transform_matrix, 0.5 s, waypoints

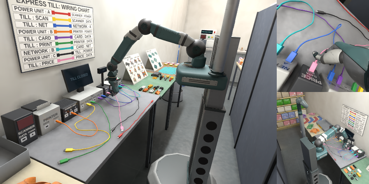R 634 -2 837, 57 -19 -80, -76 25 -60, 0, tips 54 53 113, 20 46 119, 5 37 70. Base. Camera 107 1126 1343, 24 -90 -36, -96 -28 5
matrix: -0.308 -0.762 0.570 0.634 -0.951 0.246 -0.185 -0.002 0.001 -0.600 -0.800 0.837; gripper: 0.000; thumb: 0.054 0.053 0.113; index: 0.020 0.046 0.119; middle: 0.005 0.037 0.070
base: 0.000 0.000 0.000

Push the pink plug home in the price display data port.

matrix: -0.308 -0.762 0.570 0.642 -0.951 0.246 -0.185 -0.007 0.001 -0.600 -0.800 0.837; index: 0.020 0.045 0.120
